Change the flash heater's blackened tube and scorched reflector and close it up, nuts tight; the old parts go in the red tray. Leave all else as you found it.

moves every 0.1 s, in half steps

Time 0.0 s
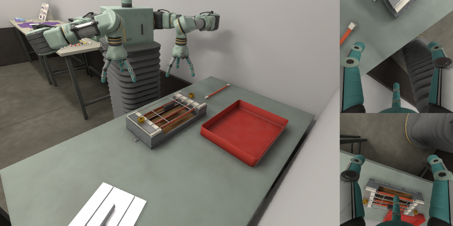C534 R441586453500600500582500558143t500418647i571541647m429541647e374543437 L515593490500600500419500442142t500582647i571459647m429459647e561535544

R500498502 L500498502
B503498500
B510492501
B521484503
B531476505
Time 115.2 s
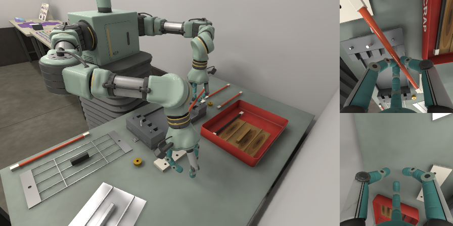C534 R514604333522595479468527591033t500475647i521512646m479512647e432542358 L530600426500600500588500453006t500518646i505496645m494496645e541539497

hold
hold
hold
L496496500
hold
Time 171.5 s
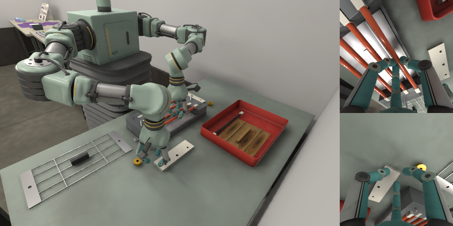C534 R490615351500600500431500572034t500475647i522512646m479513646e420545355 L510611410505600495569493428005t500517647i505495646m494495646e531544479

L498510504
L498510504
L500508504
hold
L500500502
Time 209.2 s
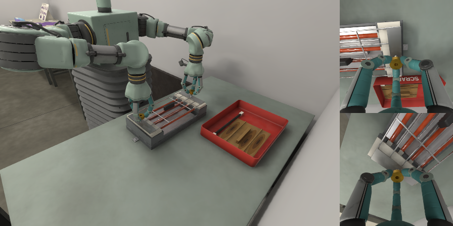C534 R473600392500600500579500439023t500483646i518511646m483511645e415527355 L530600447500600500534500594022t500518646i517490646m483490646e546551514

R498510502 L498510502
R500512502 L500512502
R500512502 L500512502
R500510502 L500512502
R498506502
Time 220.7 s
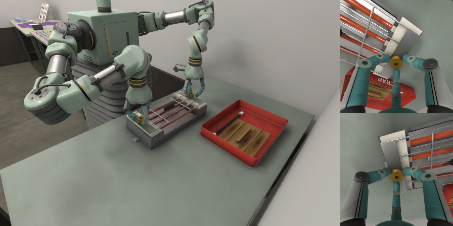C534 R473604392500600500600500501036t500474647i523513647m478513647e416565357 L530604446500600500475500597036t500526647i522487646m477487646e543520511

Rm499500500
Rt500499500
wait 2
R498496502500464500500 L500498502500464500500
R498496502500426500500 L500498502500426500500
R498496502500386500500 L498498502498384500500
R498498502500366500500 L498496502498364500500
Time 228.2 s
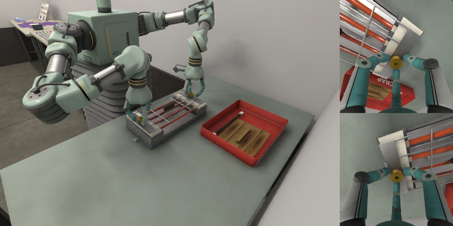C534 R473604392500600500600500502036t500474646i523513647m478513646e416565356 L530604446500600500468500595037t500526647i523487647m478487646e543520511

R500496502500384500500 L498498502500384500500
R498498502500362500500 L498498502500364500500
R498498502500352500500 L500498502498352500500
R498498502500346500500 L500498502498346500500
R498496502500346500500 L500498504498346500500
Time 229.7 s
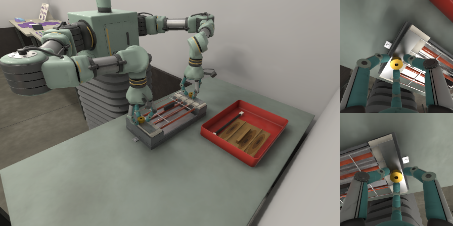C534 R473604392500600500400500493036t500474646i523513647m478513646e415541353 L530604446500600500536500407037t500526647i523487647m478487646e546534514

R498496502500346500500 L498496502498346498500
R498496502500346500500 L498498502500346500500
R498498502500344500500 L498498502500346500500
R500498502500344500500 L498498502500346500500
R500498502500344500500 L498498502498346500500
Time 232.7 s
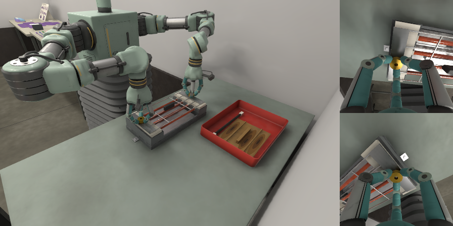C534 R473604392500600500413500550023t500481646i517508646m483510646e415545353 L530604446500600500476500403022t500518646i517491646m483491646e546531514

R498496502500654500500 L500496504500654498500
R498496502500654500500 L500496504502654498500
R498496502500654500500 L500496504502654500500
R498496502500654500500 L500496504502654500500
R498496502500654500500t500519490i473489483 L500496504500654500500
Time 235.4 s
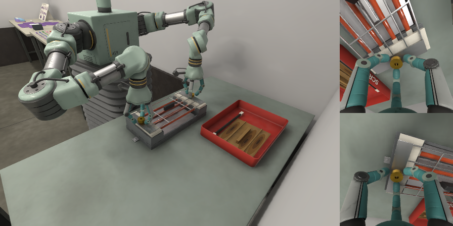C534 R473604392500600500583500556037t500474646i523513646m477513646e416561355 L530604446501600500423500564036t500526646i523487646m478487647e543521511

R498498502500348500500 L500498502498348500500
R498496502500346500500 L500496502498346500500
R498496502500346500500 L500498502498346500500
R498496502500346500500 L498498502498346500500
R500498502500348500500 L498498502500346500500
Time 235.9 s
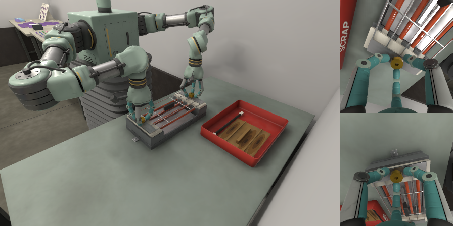C534 R473604392500600500488500599037t500474646i523513646m477513646e415552354 L530604446501600500408500461036t500526646i523487646m478487647e544525513

R500498502500348500500 L498498504500346500500
R500498502500348500500 L498498502500346500500
R498496502500346500500 L498498502498346500500
R498496502500346500500 L498498502498346500500e506540506
R498496502500346500500 L500498502498346500500
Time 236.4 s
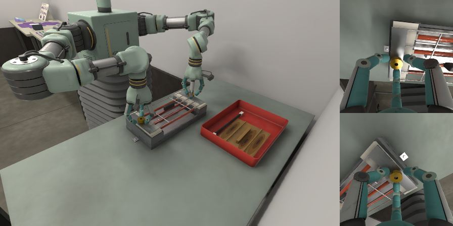C534 R473604392500600500406500535037t500474646i523513646m477513646e415544353 L530604446500600500493500400036t500526646i523487646m478487647e546531513

R498498504500346500500 L498498504498348500500
R498498504500346500500 L498498502500348500500
R498498502500346500500 L498498502500348500500
R498496502500348498500 L498498502500346500500
R500496502500348498500 L498498502498346500500
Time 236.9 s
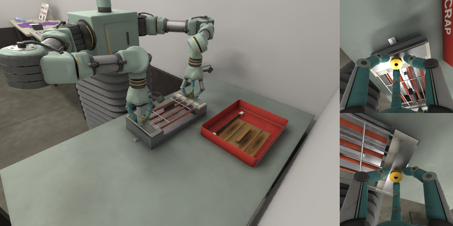C534 R473604392500600500426500433037t500474646i523513646m477513646e415537353 L530604446500600500585500447036t500526646i523487646m478487647e546538514

R500496502500348500500 L498498502498346500500
R500496502500346500500 L498498502498346500500
R500496502500346500500 L500498502500346500500
R498498502500346500500 L500498502500346500500
R498498502500346500500 L500498502500346500500
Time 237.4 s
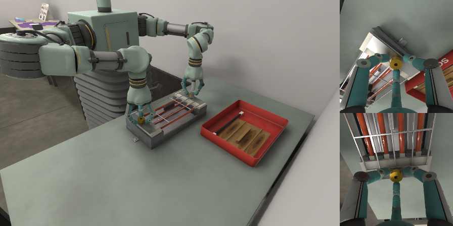C534 R473604392500600500526500403037t500474646i523513646m477513646e416531354 L530604446501600500586500552036t500526646i523487646m478487647e546546515

R498498502500348500500t500503500i497498500m503498500 L498496502498350500500t500496500i497501500m504502500
R498496502500358500500t500504500m504498500 L498498502498360500500t500495500i496502500
R498498502500376500500i496498500m504498500 L498498502500378500500t500495500m504502500
R500496502500416500500t500504500i496498500m504497500 L498498502500416500500t500495500i496502500m504502500
R500498502500462500500t500504500i496498500m504497500 L498496502500462500500t500495500i496502500m504503500
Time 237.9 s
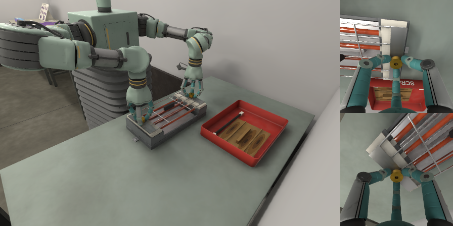C534 R473604392500600500591500458028t500478646i519511646m482510647e416526355 L530604446501600500516500599027t500520647i519489647m482489647e546553514

R500496502500522500500t500504500i496497500m504497500 L498498502500520500500t500500501i496502500m500501500
R498498502500572500500t500503499i496497498m505498498 L498498502500568500500t500493497i491505496m510506495
R498498502500614500500t500511494i486492492m515492491 L498498502500606500500t500485492i482511489m520512488
R498498502500638500500t500518490i477488485m522487485 L500498502500628500500t500481490i479514486m524513485
R498498502498650500500t500514493i481490490m517489490 L500496502500640500500t500486493i484511490m520510489
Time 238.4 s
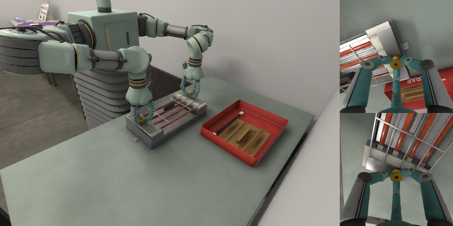C534 R473604392500600500550500414023t500480646i517510646m484509646e416529354 L530604446500600500566500575023t500519646i516489646m483491646e546549515

R500496502498652500500i482491490m516490491 L500496502500644500500
R500496502498654500500m517491491 L498496502500644500500
R500496502500654500500t500516493i480489489m519490489 L498496502500644500500i484512490
R500496502500656498500t500515493i482489489m518491489 L498496502500644498500
R500496502500654498500t500517492i479488488m521489488e496526496 L500496504500646498500
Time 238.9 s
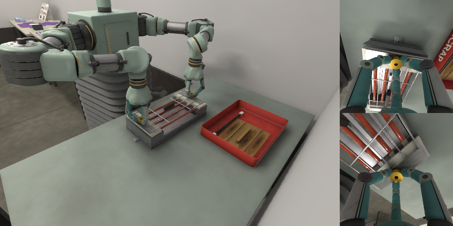C534 R473605392500600500446500416023t500480646i517510646m484508646e415535354 L530604446500600500598500482023t500519646i517489646m483490646e546541515

R500496500500654500500t500519490i477487485m523488485 L500496504500646498500
R500496500500652500500i476486484m525488484 L500496504502644500500t500484492i482514489m521511488
R500496500500642500500t500520490 L500496502502634500500t500482490i480515486m524513485
R498496500498624500500i477486485 L500496502502616500500t500480489i478517485m526514483
R498496500498584500500 L500496502500578500500
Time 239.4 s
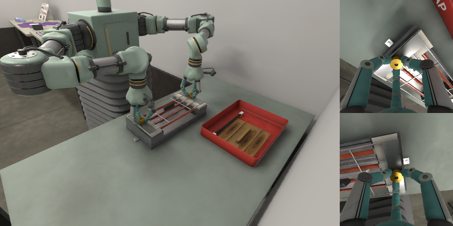C534 R473605392500600500400500500023t500480646i516510645m483508646e415541353 L529605446500600500542500409022t500519646i516489646m483490646e546535514

R498496500500546500500
R498496500500516500500
hold
L500496502500500498500
hold
hold
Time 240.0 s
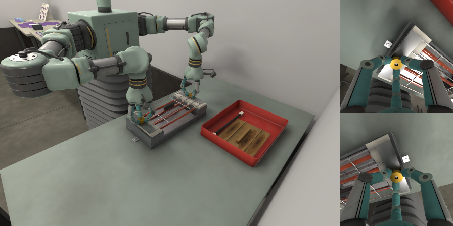C534 R473605392500600500401500513023t500481646i516510645m484508646e415542353 L529605446500600500532500405022t500519646i516490646m483490646e546533514

R498496500500520500500t500521488i474484482m528487481 L500496502500520500500t500478487i477519482m528516481
R498496500500540500500t500522488 L500496502500540500500t500477487i476519481
R498496500500558500500 L500496502500558500500m529516480
R498496500498564500500i473484481m528486481 L500496502500564500500
R496496500498566500500 L500496502500566500500
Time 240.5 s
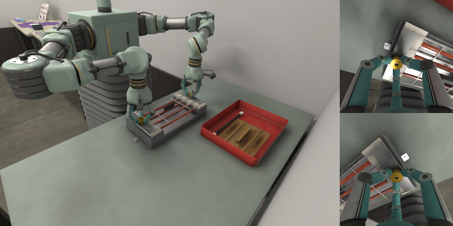C534 R474605392501600500408500538023t500481645i517510645m484509646e415544353 L529605446500600500506500400022t500519646i516490645m483490646e546532514

R496496500500566500500 L500496502500566498500
R496496500500566500500 L500494502500566498500
R496496500500566500500 L500494502500566498500i477520482
R496496500500566502500 L500496502500566500500
R496496500500566502500 L500496502500564500500
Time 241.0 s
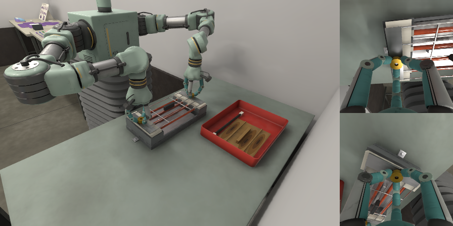C534 R474605392501600500435501576023t500481645i517510645m484509646e415547353 L530605446500600500459500409022t500519646i516490645m484490646e545529513

R496496500500564502500 L500496502500564500500
R496496500500564500500 L500494502500566498500
R496496502500566500500 L500494502500566498500
R496496502500566500500 L500496500500566498500
R496496502500566500500 L500496500500566500500
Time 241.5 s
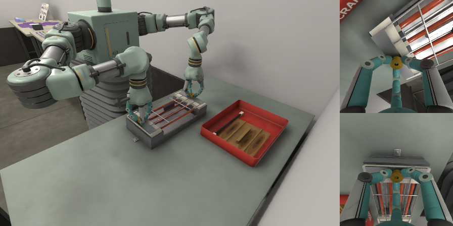C534 R474605392501600500477500597022t500481645i517510645m484509646e415551354 L530605447500600500423500437022t500519646i516491645m484491646e545527513

R496496502500564500500 L500496500500566500500
R496496502500566500500 L500494500500566500500m527516481
R496494502500566502500 L500494502500566498500
R496494502500566502500m527483481 L498494502500566498500i478521482m529513481
R498494502500564500500i471488482m526481481 L498494502500566498500t499476487i480522483m530512481
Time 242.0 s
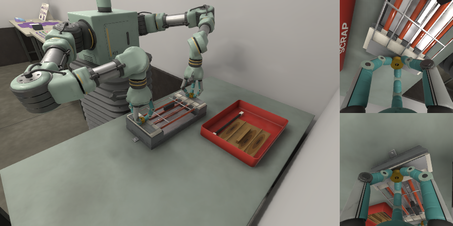C534 R473605392500600500524500597022t500482645i519506645m486513646e415554354 L530605446501600500402500478022t500520646i514489645m482493646e544525512

R498494502500564500500t500520489i469490481m524479480 L498494504500566500500
R496494504500562500500i468492481m523476481 L498494504500564500500t499476487i481524483m531511481
R498494504500552500500i467494481m521474480 L498494504500554500500
R498494504500540500500 L498494504500540500500t499476487i482526483m532509481
R498494502500528500500i467496481m521473480 L498494504500530500500
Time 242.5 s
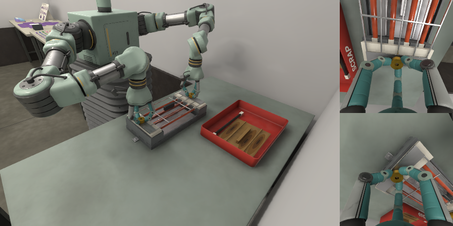C534 R473605392500600500560500580022t500483645i519504645m488515645e415557355 L530605446500600500402500518022t500520646i513487645m481495646e544523512

R498494502500524500500i466497481m520472480 L498494504500526498500t499476486i483528482m533508480
R498494502500522500500 L498494504500524498500
R498494502500524500500i466499481m519470480 L498494504500524498500t499476487i484529482m533507481
R500494502498524500500 L498496504500524500500t499476487i484530482m533506481
R498496502500494500500t501519489i465500481m519469480 L498498504500494500500t499475487
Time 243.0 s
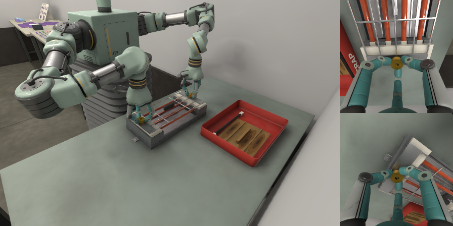C534 R473605392500600500572500570022t500483645i519504645m488515645e415559355 L530605446501600500406501534023t500520646i514488645m481494646e544522512

Lt499476486i484531481m534505480
Rt501519489i465502481m518468479 Lt499477487i479516485
Lt499477487i477509487m533508480
Lt499481489i482491494m529513480
Rt501520489i467501481m521469478 L500500498500500500500t499483490i480491493m526515481
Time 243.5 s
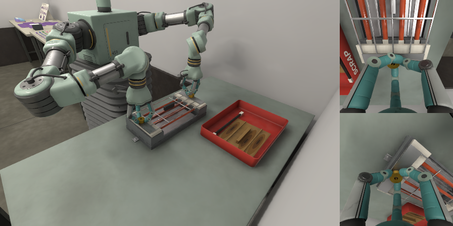C534 R473605392500600500566500575022t500482645i516506645m484512646e415558355 L529605448500600501404500528016t500514644i511513636m487488645e544523512

Rt501520489i467502482 Lt499483490
Lt499483490i481492493
Lt499484491m526516481
L498498500500500500500t499485491
Rt501520490i467503482m521468478 Lt499485491
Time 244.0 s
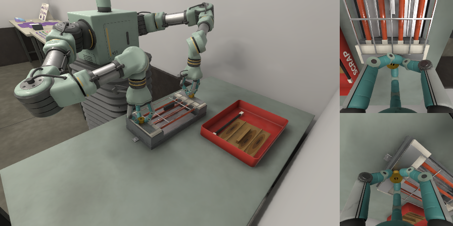C534 R473605392500600500566500575022t500482645i516507645m484512646e415558355 L528605448500600501404499528015t500512643i511512636m487488645e544523512

Rt501520489 L500498500t499485491i480493492
Rt501520489 Lt500485491m524517482
Rt501520489 Lt500486491i481493492
Rt501519489 L498498500500500500500
hold
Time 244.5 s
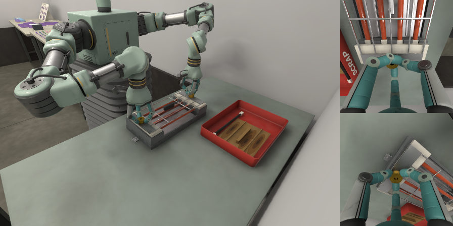C534 R473605392500600500566500575022t500482645i515508645m481509646e415558355 L528605448499600501404499528013t500511643i511511636m488487645e544523512

Lm523518483
Lt500486492i481495492m524519483
Rt501517491i471498484m526476479 Lt500488493i484498492m522517485
Rt500508496i487497494m511487493 Lt500495497i495499497m510508494
Rt500499500i500501500m500500501 Lt500502500i503498500m499500500
Rt500498500i501502500m498501500 Lt500504500i504497500m498499499
R500498500t500498500i501503500m497501500 Lt500504500i505497501m497499499
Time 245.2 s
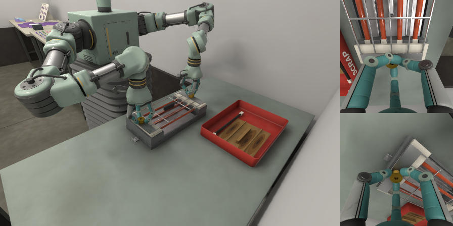C534 R473605392500600500567500574026t500480645i518508646m480511647e415558355 L528605449499600501404499529016t500513643i513510635m487486646e544523512

Rt500497500i501503500m496501500 Lt500505500i505497501m497498499
Rt500492501i507506500m493504500 Lt500512502i511488506m490496500
Rt500492501i508507500m495504500 Lt500513503i516483510m488497501
Rt500493501 Lt500511503i517475511m490499501
Ri503502501 Lt500506502i514478508m495501501
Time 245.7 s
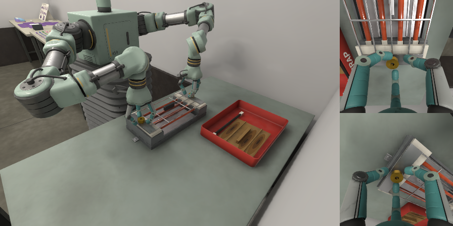C534 R473605392500600500567500574044t500471646i526515646m474514647e415558355 L528605448499600501404499528042t500527645i528493644m475483646e544523512

Lt500504501i504485503
R498484502 L502486498498500498500i497498500
R498468502t500498501i501501500m499501500 L507468491496500496500t500504500i497502499m497499500
R492448501t500489501i508505500m491506500 L510448497t500512500i505499499m490495500
R480436500t500486500i512507500m488508500 L509434511t500513500i508496500m488494500
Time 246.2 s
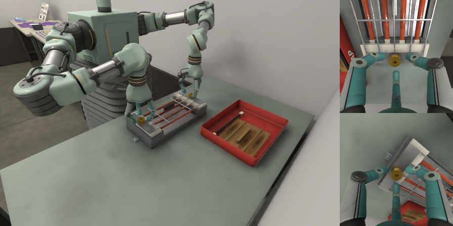C534 R473601392500600500567500574051t500466647i529517647m471516647e415556354 L529601447501600500404501528055t500535646i532482647m470482647e544520513

R452428498 L509428543i507496500
R423426494 L512426575
R403430491 L516432601
R395440492 L516442609498500500500
R407454493 L513456597
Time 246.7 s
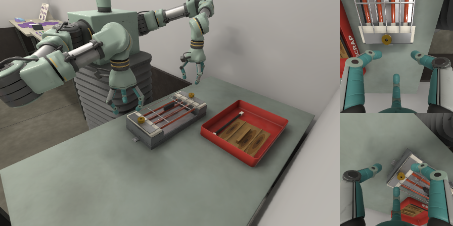C534 R459587390501600500567499574074t500455647i539522647m461523647e403547352 L532587461501600499404501528073t500545646i539478647m461478647e543512529

R423468494500500502500 L512468577
R452480496 L508480550
hold
hold
hold
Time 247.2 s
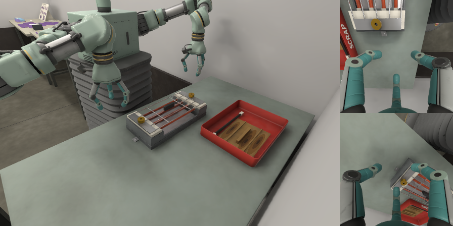C534 R448583389500600500567500574074t500455647i539523647m461523647e393545351 L534583471501600499404501528073t500545646i539478647m461478647e542510541

hold
hold
hold
hold
hold
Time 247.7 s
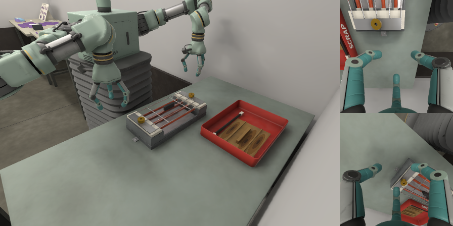C534 R448583389500600500567500574074t500455647i539523647m461523647e393545351 L534583471501600499404501528073t500545646i539478647m461478647e542510540

hold
hold
hold
hold
hold
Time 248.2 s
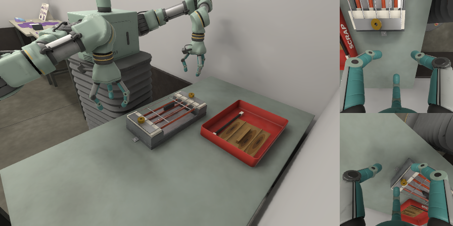C534 R448583389500600500567500574074t500455647i539523647m461523647e393545351 L534583471501600499404501528073t500545646i539478647m461478647e542510540

done
